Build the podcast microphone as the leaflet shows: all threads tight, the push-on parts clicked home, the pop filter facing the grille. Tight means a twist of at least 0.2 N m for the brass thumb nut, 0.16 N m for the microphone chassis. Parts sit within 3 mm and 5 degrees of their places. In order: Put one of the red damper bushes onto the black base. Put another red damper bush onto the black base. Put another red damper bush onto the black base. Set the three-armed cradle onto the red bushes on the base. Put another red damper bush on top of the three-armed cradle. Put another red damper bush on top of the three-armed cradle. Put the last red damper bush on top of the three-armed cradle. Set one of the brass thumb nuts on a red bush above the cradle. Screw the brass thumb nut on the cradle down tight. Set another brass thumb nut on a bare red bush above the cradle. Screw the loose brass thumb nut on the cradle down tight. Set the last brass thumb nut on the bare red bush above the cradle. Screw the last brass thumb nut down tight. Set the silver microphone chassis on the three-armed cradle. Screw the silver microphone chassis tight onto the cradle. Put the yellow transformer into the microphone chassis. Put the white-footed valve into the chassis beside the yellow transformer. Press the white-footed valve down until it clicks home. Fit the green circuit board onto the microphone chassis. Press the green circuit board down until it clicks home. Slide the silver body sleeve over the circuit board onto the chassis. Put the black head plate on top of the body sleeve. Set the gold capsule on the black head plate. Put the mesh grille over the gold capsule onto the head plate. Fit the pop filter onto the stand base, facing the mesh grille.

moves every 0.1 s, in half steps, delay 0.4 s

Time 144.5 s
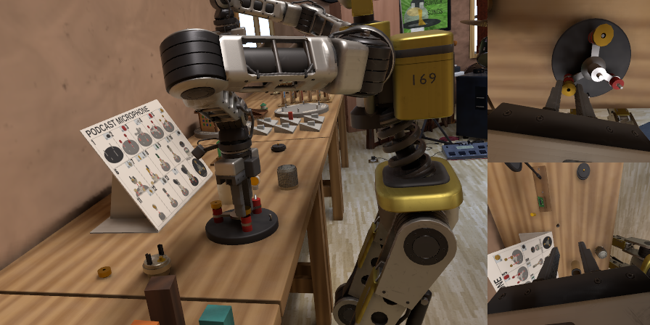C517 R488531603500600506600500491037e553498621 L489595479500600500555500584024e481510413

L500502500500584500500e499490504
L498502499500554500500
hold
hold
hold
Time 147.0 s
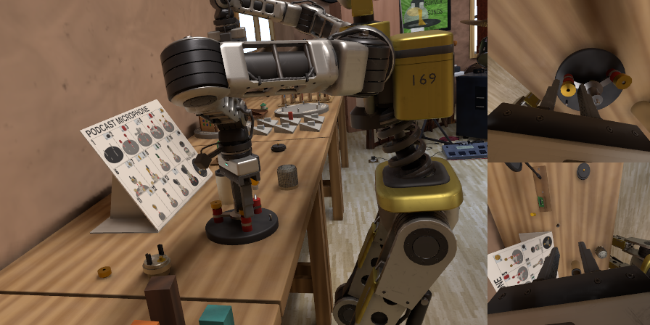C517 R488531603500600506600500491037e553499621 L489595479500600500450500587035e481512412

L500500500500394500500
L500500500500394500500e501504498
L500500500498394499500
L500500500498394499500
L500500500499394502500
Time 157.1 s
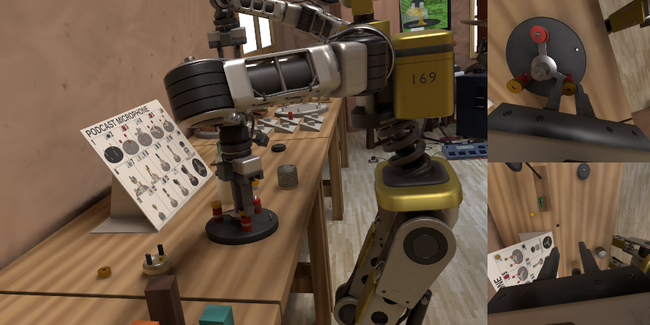C517 R488531603500600506600500491037e553498621 L489595478500600500548500412024e482519410

L499500502500606500500
L499500502500608500500e498488501
L499500502500608500500
L499500502501606498500
L499500502501606498500
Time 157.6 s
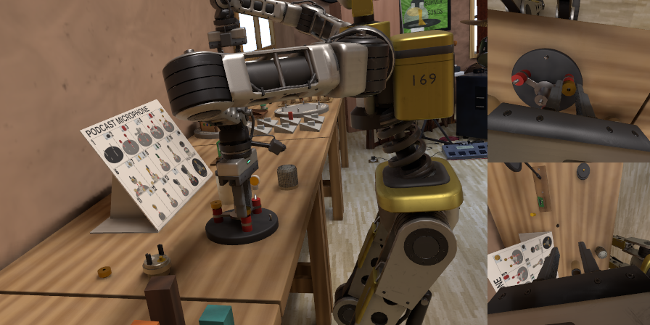C517 R488531603500600506600500491037e553499621 L489595479500600500463500407024e482517411

L499498502500606500500e499488504
L499498502500606500500
L498498501501606498500
L498498501501606498500e499486502
L498498501500606500500
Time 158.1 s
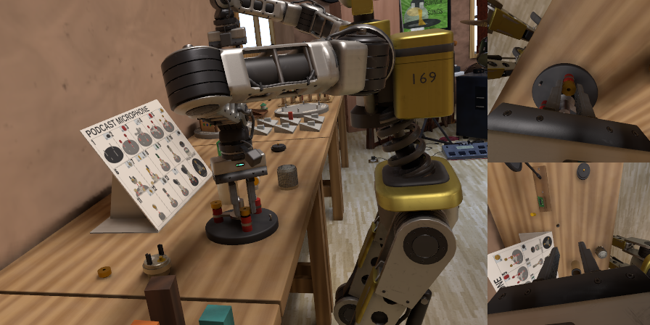C517 R488531603500600506600500491037e553498621 L489595479500600500402500480024e481515412

L498498501500606500500
L498498501500606500500
L498498501500606500500e499486504
L498498501500606500500
L498498501500608500500
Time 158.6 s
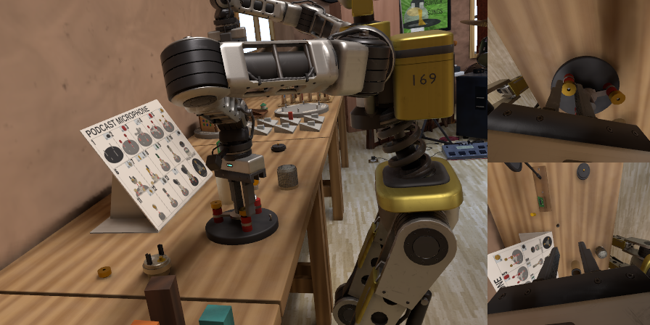C517 R488531603500600506600500491037e553499621 L489595479500600500436500577024e481512413

L498498501500608500500
L498498501500606500500e500488508
L498498501500606500500
L498498501500606500500
L498498501500606500500
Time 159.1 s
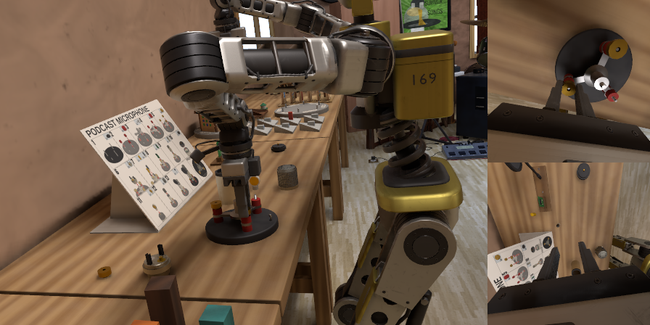C517 R488531603500600506600500491037e553498621 L489595478500600500529500596024e481510413

L498498501500606500500e500488508
L499498502500584500500
L499498502500542500500
hold
hold
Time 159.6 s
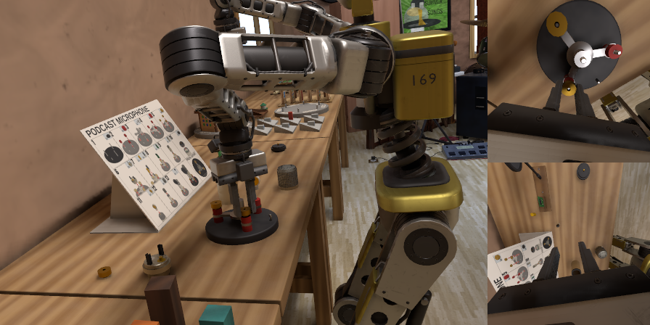C517 R488531603500600506600500491037e553499621 L489595478500600500595500530024e481509414

L499498502500498500511
hold
hold
hold
L501500498498492499500
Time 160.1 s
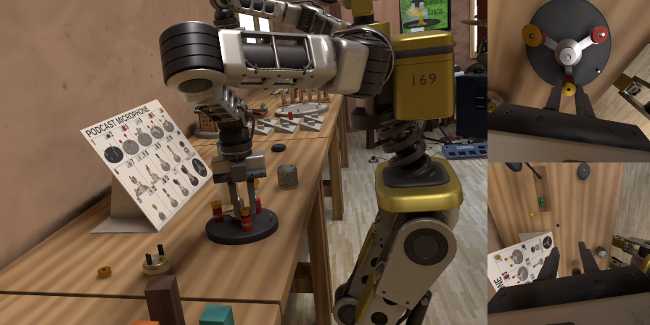C517 R488531603500600506600500491037e553499621 L489595478500600500600500502024e481507415

L501500498498456499500
L500500500500418500500
L500500500500398500500
L500500500500394500500e500504494
L500500500500394500500
